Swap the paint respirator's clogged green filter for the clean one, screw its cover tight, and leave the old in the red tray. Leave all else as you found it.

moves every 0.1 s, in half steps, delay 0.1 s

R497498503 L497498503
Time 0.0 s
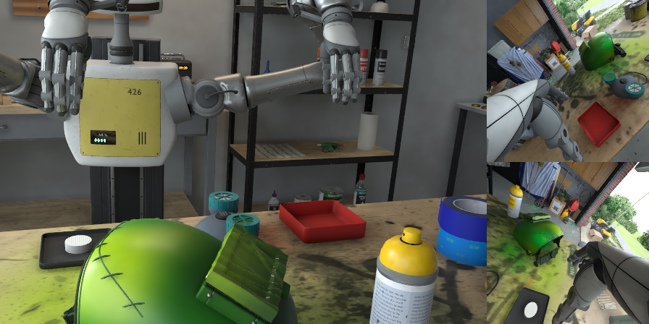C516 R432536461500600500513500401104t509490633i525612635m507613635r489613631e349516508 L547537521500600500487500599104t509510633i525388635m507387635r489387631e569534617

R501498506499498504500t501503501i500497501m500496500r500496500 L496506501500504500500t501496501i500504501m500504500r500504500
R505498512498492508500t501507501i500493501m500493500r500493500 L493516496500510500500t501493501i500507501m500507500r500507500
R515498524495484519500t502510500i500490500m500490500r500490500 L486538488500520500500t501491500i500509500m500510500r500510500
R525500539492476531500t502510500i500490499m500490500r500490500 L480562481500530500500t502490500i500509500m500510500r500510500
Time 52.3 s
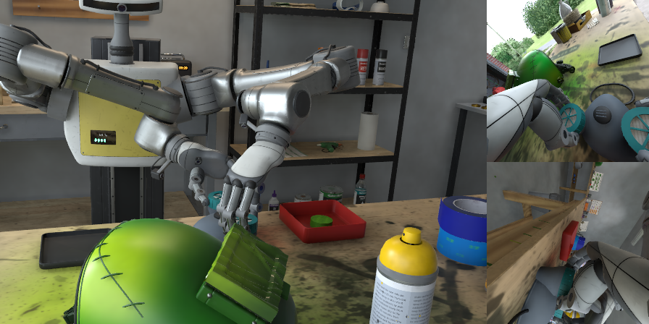C516 R493591496529542414595500531054t513515634i525585635m507585635r489579631e384524507 L503589466501600500561500579051t513482634i525414636m506415635r489421631e556528565

Rt500522496 L495498503502598500500t502475495
Rt500522496 L495498503502602500500t502475495
Rt500522496 L495498503502602500500t502475495
Rt500522496 L495498503502600500500t502475495e427530412
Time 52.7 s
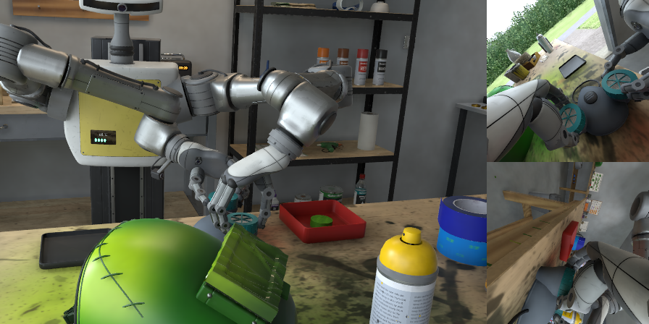C516 R493591496529543414595500532053t513516634i525585635m507585635r489579631e383523507 L503589466500600499598500517051t513482634i525414636m506415635r489421631e551537554

Rt500522496 L497500503502594499500t502475495e418514416
Rt500522497i498486498 L497498505500572498500t502475495m501510498
Rt500523496 L499498506500546498500t502475495e451500455
Rt500523496i499484498m500489497 L501498504503524497500t501475495i499517497
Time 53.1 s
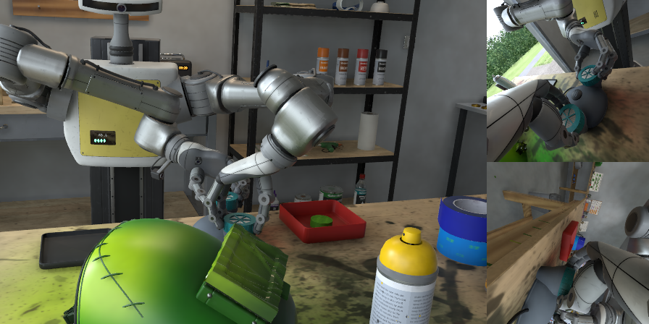C516 R493591496529542414595500531053t513517634i525586635m507586636r489579631e384523507 L502589466498600499590501457052t513482634i524414636m505415636r489421631e536541537

Rt500523496 L499498504501510496500t501475495
Rt500523496 Lt501475495
Rt500523496 L500498502500504498500t501475495
Rt500523496 L500498502t501475495
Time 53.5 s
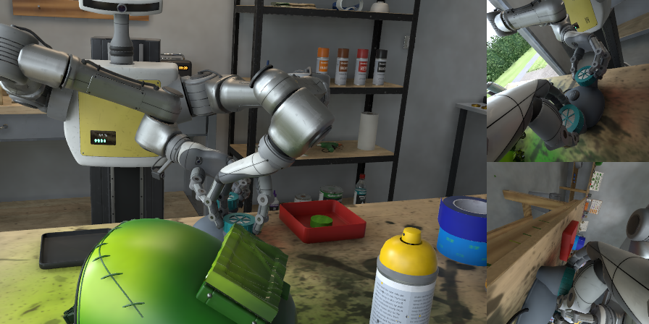C516 R493591496528542414595500531053t513517634i525586636m507586635r489579631e384523507 L502589466499600500589501454052t513482634i524414635m505414636r489421631e535541536

Rt500523496 Lt501475495
Rt500523496 Lt500480496i500513498m501509498
Rt500522496 Lt500492499i500505499m501503499
R496496501t500518497i499487498m500491498 L499496504t500501500i500499500m501500500
Rt500507499i500495499m500497499 Lm501500500r500499500
R497496503t500501500i500501500m500501500 Li500499500m500499500r500498500
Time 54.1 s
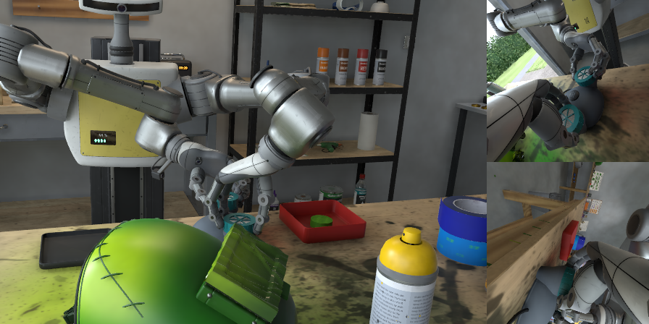C516 R493591496528542414595500531054t513516634i525586635m507586635r489579631e384523507 L503589466499600500588501453055t513484634i524413635m505413636r489421631e535541536

Rt500500501r500501500 Lt500500499i500499500
Rt500499500i500501500m500501500r500502500 L498496501t500502500i500497500m500498500r500497500
Ri500501500m500501500 L498482501t499507500i500494500m500494500r500492500
R497496503t500498499i500503500m500503500r500503500 L497464503t499507500i500494500m501493500r500488500
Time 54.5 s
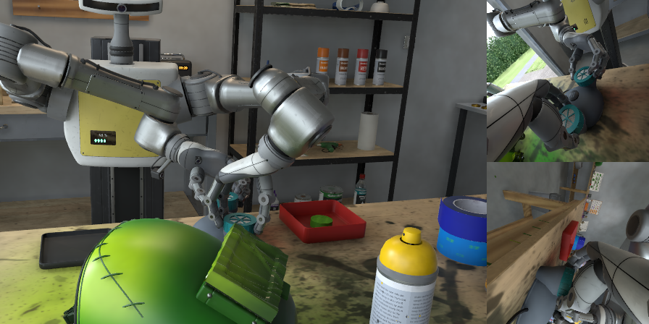C516 R493591496529542414595500531058t513514634i526588635m507588636r489580631e384523507 L503589466499600500588501452059t513485634i524410635m505411636r489418631e534540536

R494488515t499494500i500506500m500506500r500508500 L501438506500496500500i500497500m501497500
R489480528t499491500i499508500m500508500r500514500 L507416512500488500500t500501500i501500500m501501500
R482466547r500514500 L524408527500468498500i500501500e528454536
R477456567i500502500 L539410543500448500500t500501500i501500500m501500499r500499500e559450570
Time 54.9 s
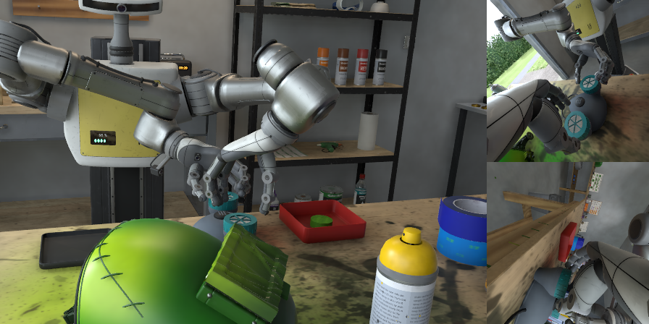C516 R491588500529542414595500532072t512507634i525596636m507595636r489592632e383519509 L504575467500600500591500459069t512491634i525406635m506407636r489407631e538532540

R477452575r500503500 L553430554500432500500t499505500i500496500m501496499r500495500
R478454571 L558454558500426500500t499508500i500493500m500492500r500492500
R481464553 L546478546500438502500t499506500
R486476534 L528494530500460502500
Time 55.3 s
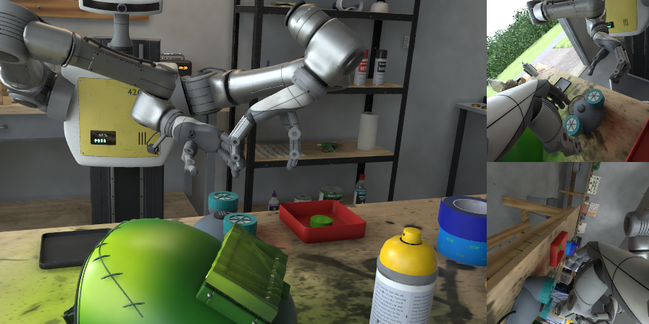C516 R487579514529542414595500532076t511505633i525597636m507597636r489597632e383512512 L514562477501600500600499501077t511496634i525402636m507403635r489402631e551526558

R490488514 L511500513500480500500m500499500
hold
hold
hold
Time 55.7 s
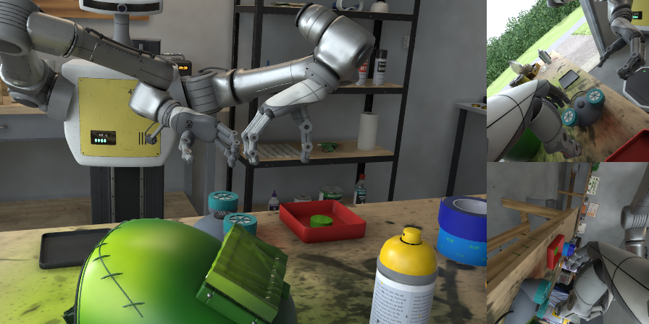C516 R485576518529542414595500532076t511505633i525597636m507597636r489597632e383509513 L518562481500600500598500520083t511499634i525400635m506399635r489399631e556526567

R499498504
hold
hold
R497498503
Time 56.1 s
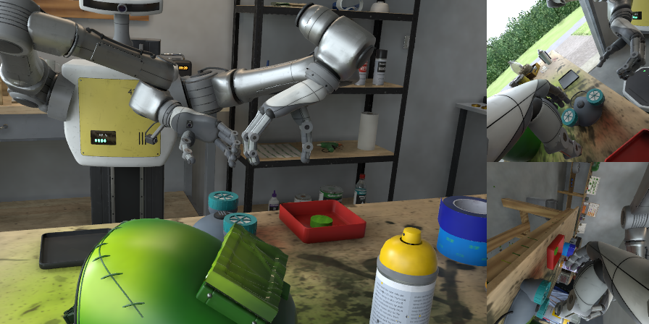C516 R486576518529542414595500532076t511505633i525597636m507597636r489597632e384509513 L519562481500600500598500520083t511499634i525400635m506399635r489399631e556526567

hold
hold
hold
hold
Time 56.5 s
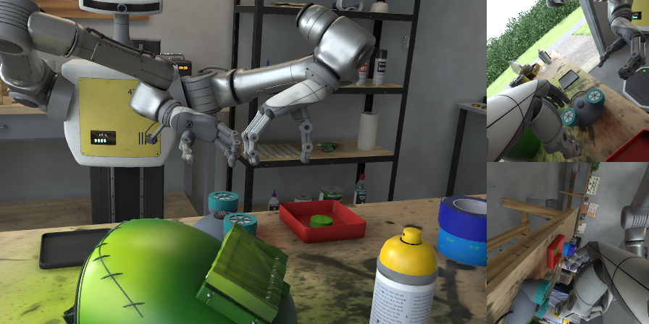C516 R486576518529542414595500532076t511505633i525597636m507597636r489597632e384509513 L518562481500600500598500520083t511499634i525400635m506399635r489399631e556526567

hold
hold
hold
hold
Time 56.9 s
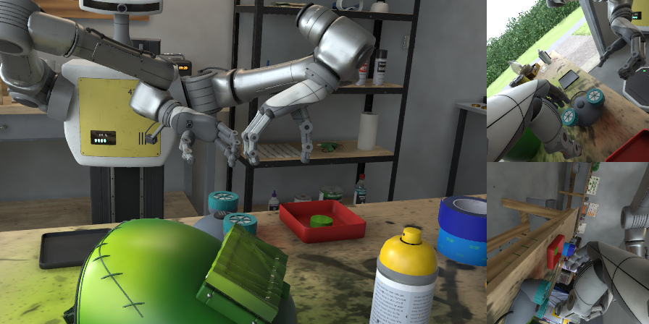C516 R486576518529542414595500532076t511505633i525597636m507597636r489597632e384509513 L518562481500600500598500520083t511499634i525400635m506399635r489399631e556526567

done
